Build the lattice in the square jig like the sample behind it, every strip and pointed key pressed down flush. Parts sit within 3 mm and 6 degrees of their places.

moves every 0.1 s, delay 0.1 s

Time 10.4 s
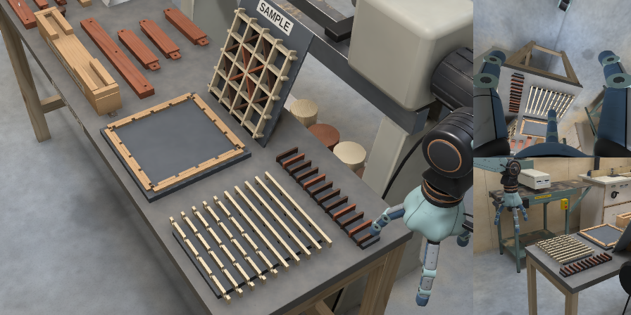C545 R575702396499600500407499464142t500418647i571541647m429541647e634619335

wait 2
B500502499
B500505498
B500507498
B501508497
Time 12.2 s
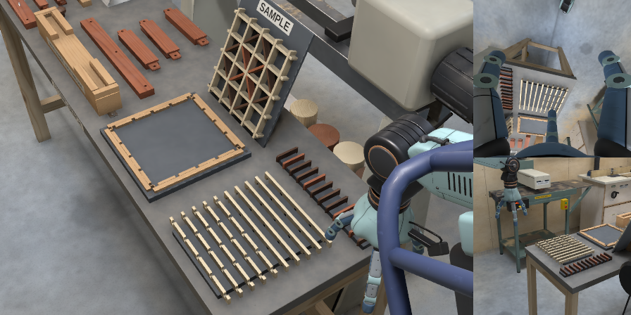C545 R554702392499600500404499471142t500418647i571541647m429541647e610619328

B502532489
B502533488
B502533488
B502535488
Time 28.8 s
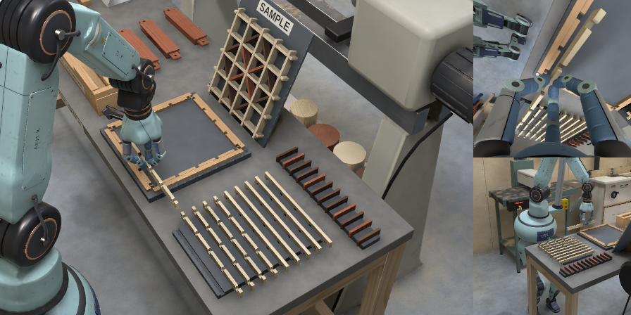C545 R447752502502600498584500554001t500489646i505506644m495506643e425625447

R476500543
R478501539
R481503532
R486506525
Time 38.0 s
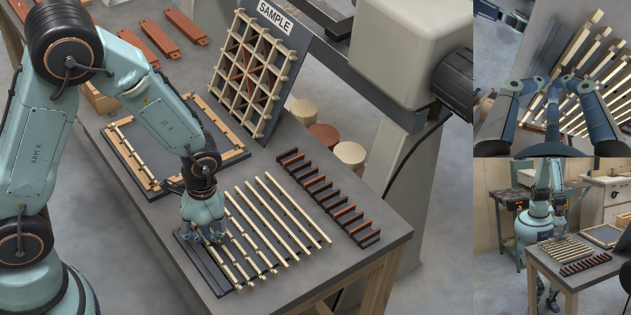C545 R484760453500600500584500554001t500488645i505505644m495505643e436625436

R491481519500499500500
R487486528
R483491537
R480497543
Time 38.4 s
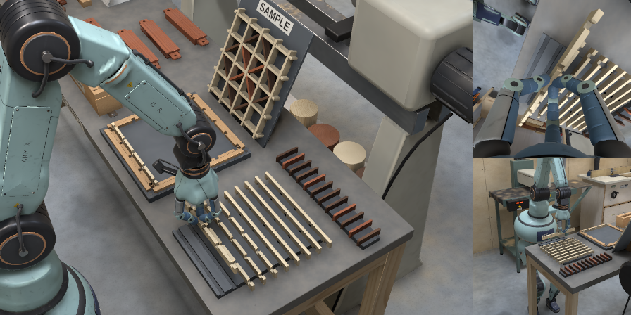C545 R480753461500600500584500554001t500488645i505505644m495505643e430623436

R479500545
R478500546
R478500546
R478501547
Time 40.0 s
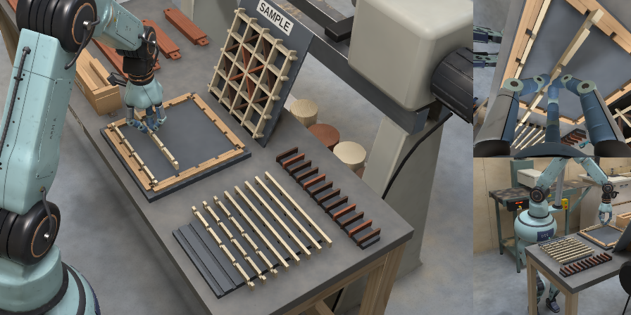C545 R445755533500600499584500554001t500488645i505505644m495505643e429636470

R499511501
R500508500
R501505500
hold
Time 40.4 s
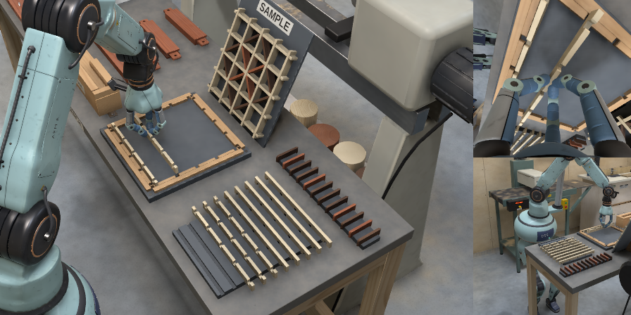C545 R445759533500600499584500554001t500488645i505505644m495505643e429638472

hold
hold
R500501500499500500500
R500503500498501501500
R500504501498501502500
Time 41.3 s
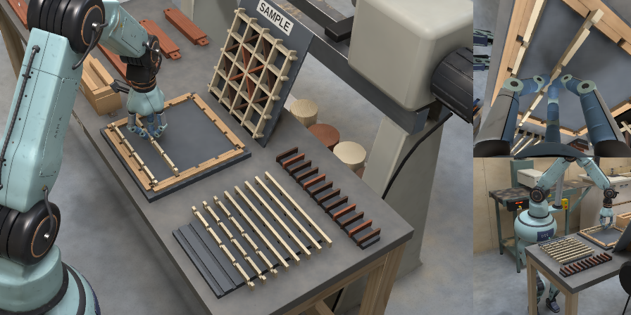C545 R445762534498600497584503554001t500488645i505505644m495505643e430640474

R500506500
R500504500
R500502500
hold
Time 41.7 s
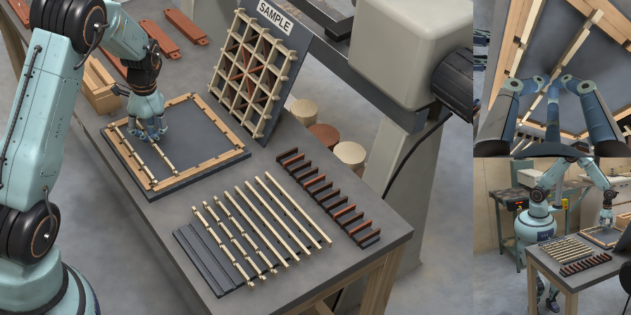C545 R445764534499600497584503554001t500488645i505505644m495505643e431641475

hold
Rt500515492i484489488m516489488
Rt500503499i497498499m503498499
Rt500498500i501501500m499501500
R500500500t500496500i503502500m497502500
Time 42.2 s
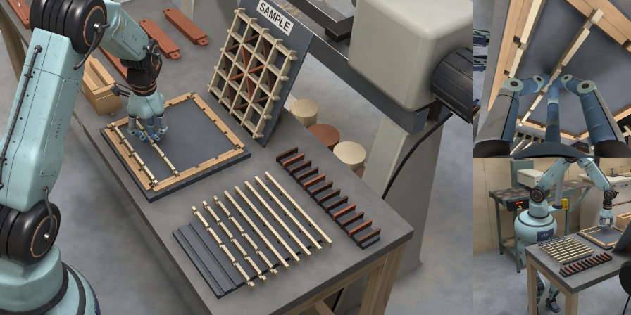C545 R445764534499600497584503554004t500487646i506506644m494506644e430641475

hold
hold
Rt500501500i503501500m497501500
Rt500501500
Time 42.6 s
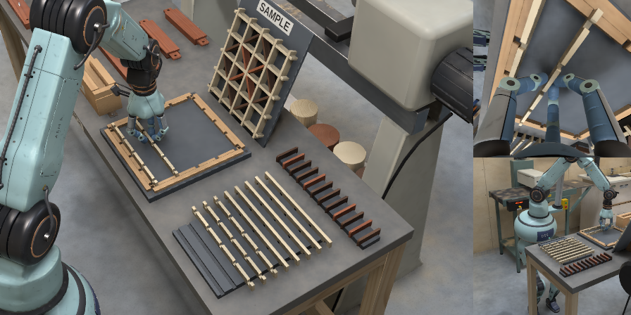C545 R445764534499600497584503554009t500484646i508507644m492507644e430641475

Rt500500501i504501501m497501501
R500499500t500498501i504501502m496501502
R500498500i504501502m496501502
R500496500t500498500i503501501
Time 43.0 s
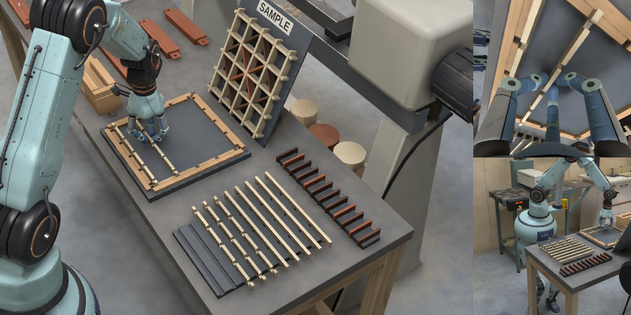C545 R445764533499600497584503554014t500484646i512508645m488508645e430641475

R500492499i502500501m497500501
R501489497i502500501m498500501
R504487493
R509487485
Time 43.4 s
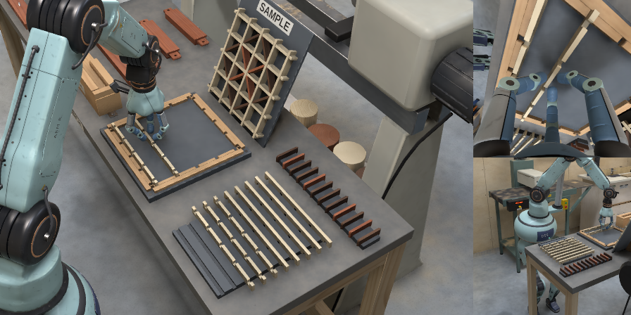C545 R445761533499600497584503554019t500482646i515509647m485509646e430639473

R515490475
R520494465
R524497458500500500500
R526499454
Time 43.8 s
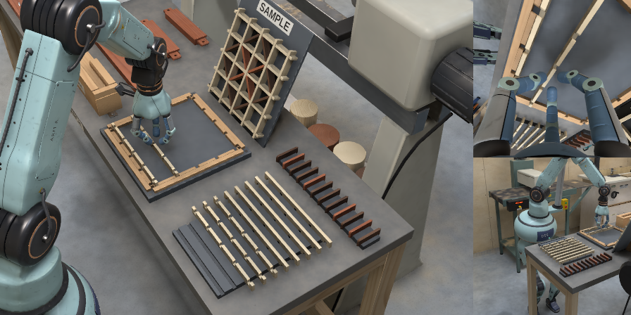C545 R451756522499600498584503554020t500482646i516509647m484509647e431634465

R527500452500500499500
R527500453
R527500453500500499500
R527500452
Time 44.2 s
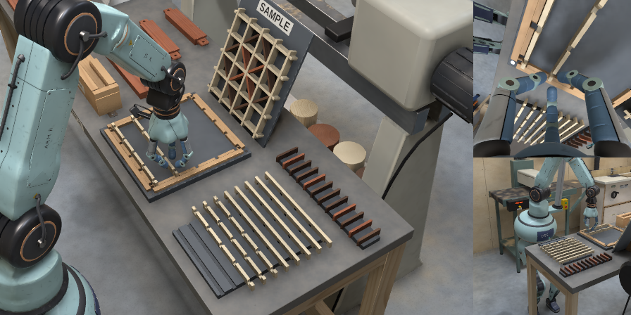C545 R463756502499600499584501554020t500482646i516509647m484509647e433629453

R528499452500500500500
R528500452
R527501453500500499500
R526502454
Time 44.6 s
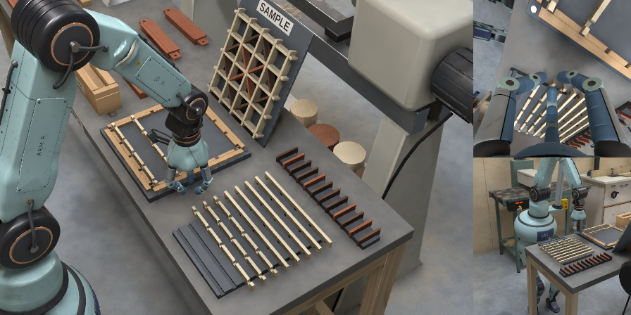C545 R476756481499600500584501554020t500482646i516509647m484509647e434627444

R525503457
R521506464
R517508472500499499500
R511508481
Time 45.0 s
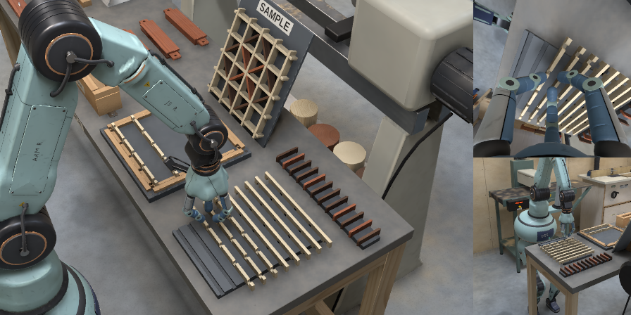C545 R486758462500600500584500554020t500482646i516509647m484509647e438627439

R507507489
R503505495
R501503499
hold
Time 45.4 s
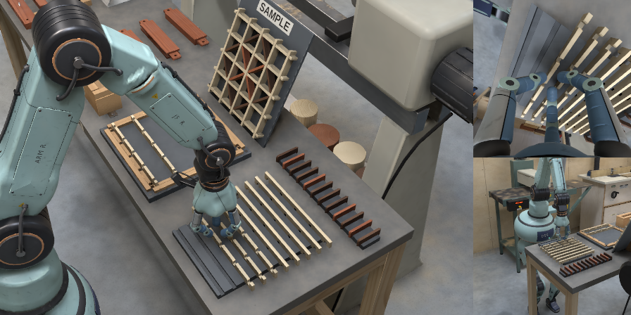C545 R490761456500600501584499554020t500482646i516509647m484509647e441628438

hold
R500504500
R500507500500501500500
R500509501
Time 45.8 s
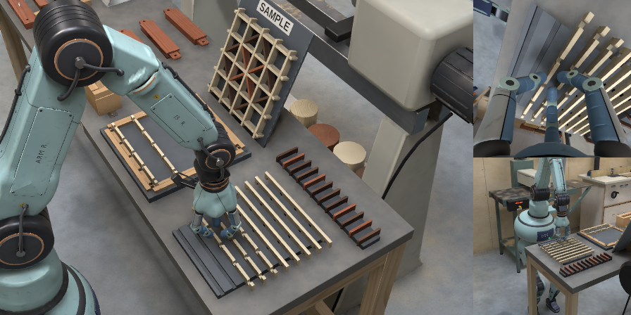C545 R490762456500600500584500554020t500482646i516509647m484509647e443629439

R500510501
R500508500
R500505500
hold
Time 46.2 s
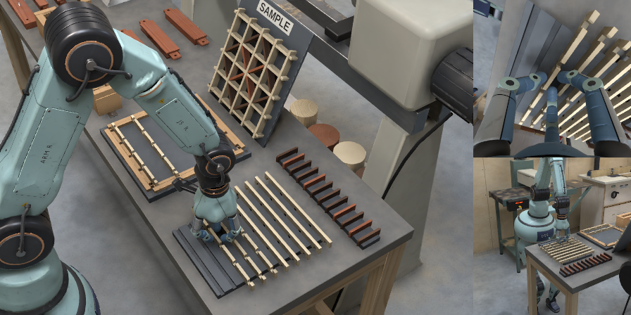C545 R490765457500600500584500554020t500482646i516509647m484509647e445630440

R500501500
hold
hold
Rt500504500i495497500m505498500
hold
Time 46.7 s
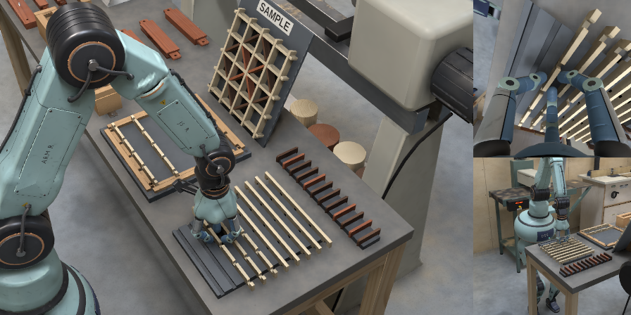C545 R490766457500600500584499554020t500482646i516509647m484509647e445631440

Rt500504501i495497500m505497500
Rt500504500i495498499m505497499
Rt500504498i493496497m506496497
Rt500514492i482489488m517490488
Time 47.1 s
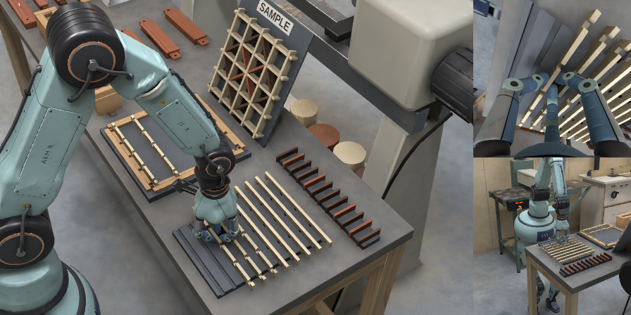C545 R490766457500600500584499554009t500486647i510507647m490506647e445631440

R500499500t500523485i475483478m525484479
R500496500t500524485i475484477m525484478
R500491500t500525484i474483476m526483477
R500485500
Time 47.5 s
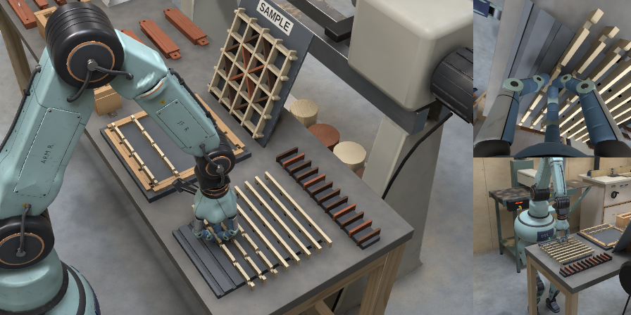C545 R490765457500600500584499554001t500488646i505505644m495505644e445630440

R499480502i474483476
R497478507
R494479514
R491484524
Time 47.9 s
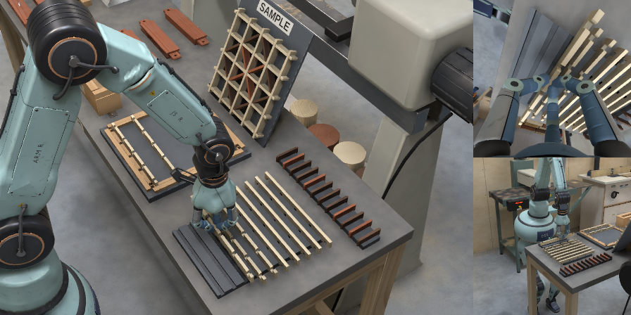C545 R489757458501600500584499554001t500488646i505505644m495505644e439627438

R487489534
R484495542
R483498547
R482500549
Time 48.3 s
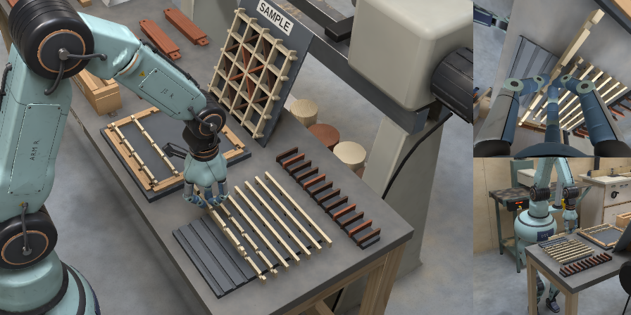C545 R484752472501600500584499554001t500488646i505505644m495505644e434626440

R482501548500500500500
R481501548
R481500549
R482500548
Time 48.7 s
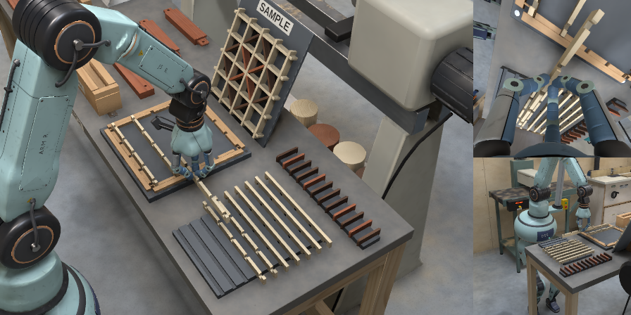C545 R474752496501600499584500554001t500488646i505505644m495505644e434629450

R481500549
R481501548
R482501548
R482500547
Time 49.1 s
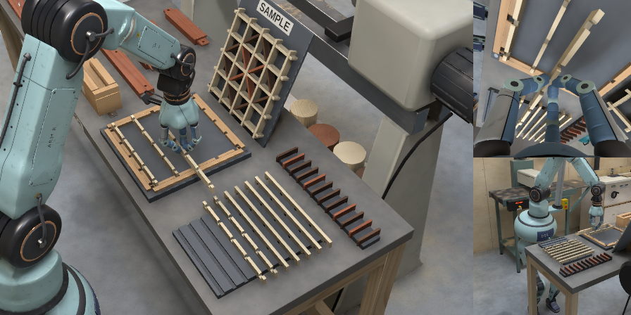C545 R467752515501600499584500554001t500488646i505505644m495505644e434632459

R483500545
R485502539500500500500
R488504531
R492508522
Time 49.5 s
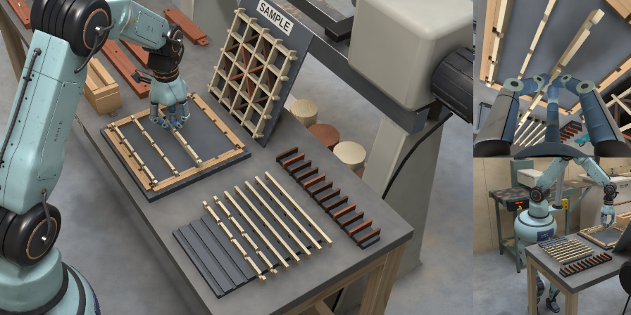C545 R459752534501600499584500554001t500488646i505505644m495505644e433638470

R496511513
R498512506
R499512502
R500510500
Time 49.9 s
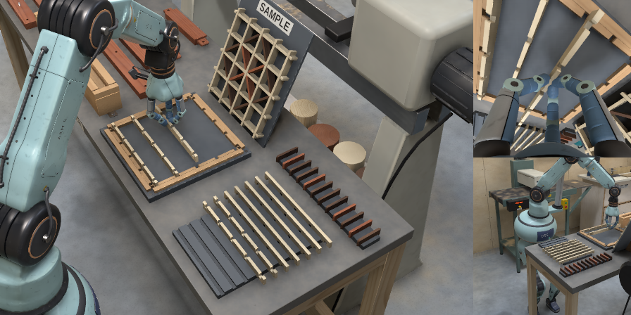C545 R457757541501600499584500554001t500488646i505505644m495505644e434643476

R500507500
hold
hold
hold
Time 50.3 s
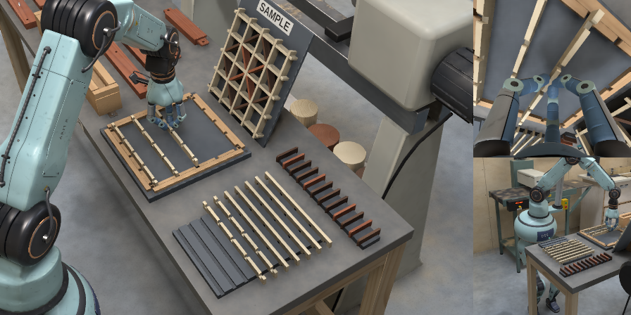C545 R457760541501600499584500554001t500488646i505505644m495505644e434644477

R501501500499499501500
R501503501498499501500
R501504501498500501500
R500503501
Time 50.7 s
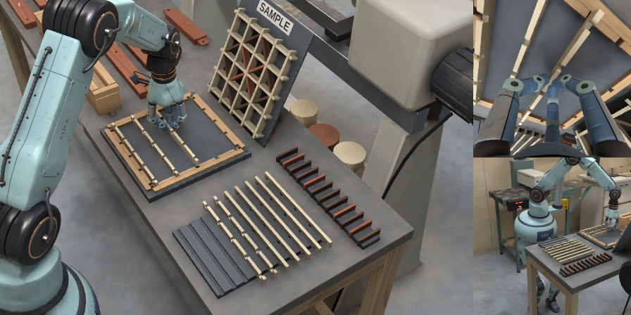C545 R457761541500600497584502555001t500488646i505505644m495505644e435645478

R500504500
R500505500
R500505500
R500505500
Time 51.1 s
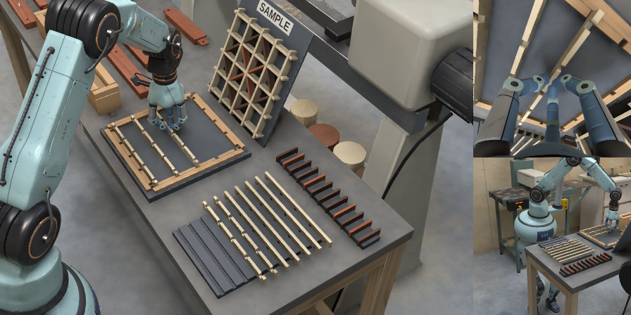C545 R457763541499600497584503554001t500488646i505505644m495505644e435646479

R500505500
hold
hold
Rt500522487i477485480m523485481
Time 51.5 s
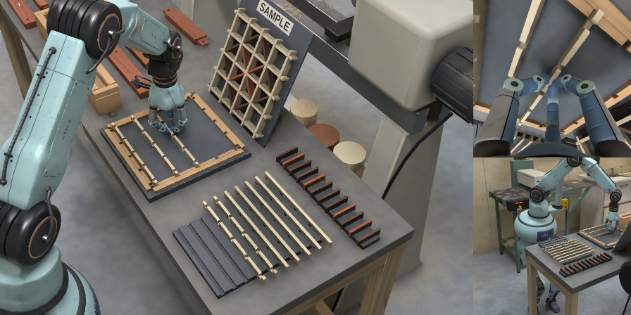C545 R457764541499600497584503554001t500488646i505505644m495505644e435647480

Rt500509495i490493493m510493493
Rt500499500i501500500m499500500
Rt500497500i502501500m498501500
Rt500496500i503502500m497502500
hold
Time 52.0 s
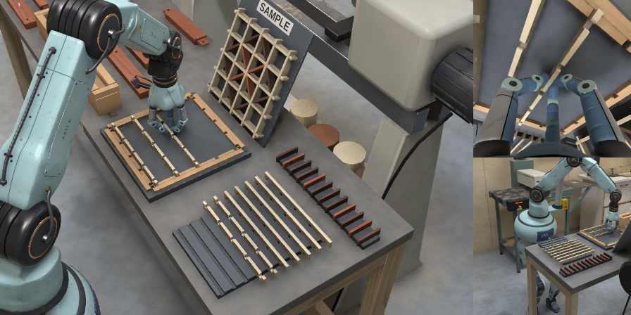C545 R457764541499600497584503554006t500485646i507506645m493506644e435647480

hold
Rt500501500i504502501m496502501
Rt500500501i506502501m495502501
R500499500i506502502m495502502
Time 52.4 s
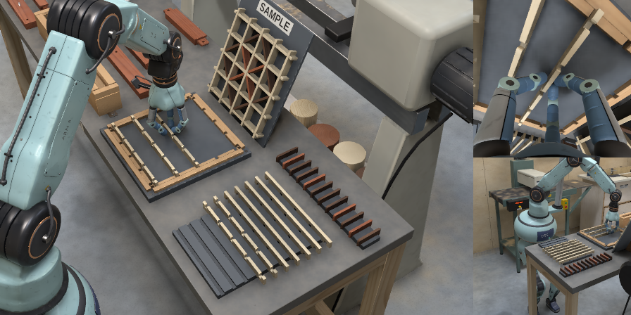C545 R457764541499600497584503554011t500483646i509507645m491507644e435647480

Rt500499500m496501501
R500497500t500499500m497501501
R500494500m498500501
R501490498i501500500
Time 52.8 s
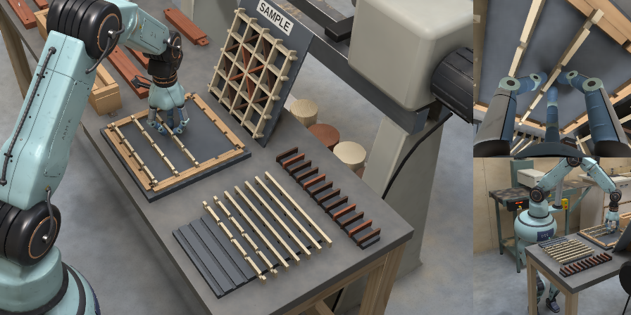C545 R457764541499600497584503554019t500482646i515509646m485509646e435647479

R502488496
R505487488
R510487479
R515491468
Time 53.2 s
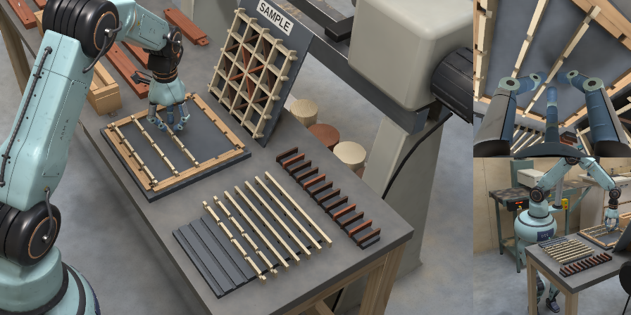C545 R458759539499600497584502554020t500482647i515509646m484509647e435643476

R519496459
R522499454500500500500
R523500452
R523500451500500500500
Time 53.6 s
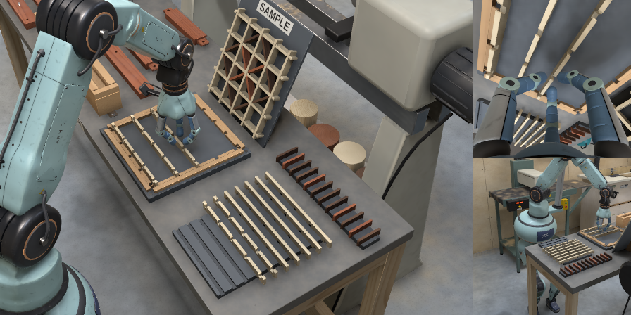C545 R466756522499600497584502554020t500482647i515509646m484509647e437637465

R524499450
R524499449500500499500
R523500450500500499500
R524500450
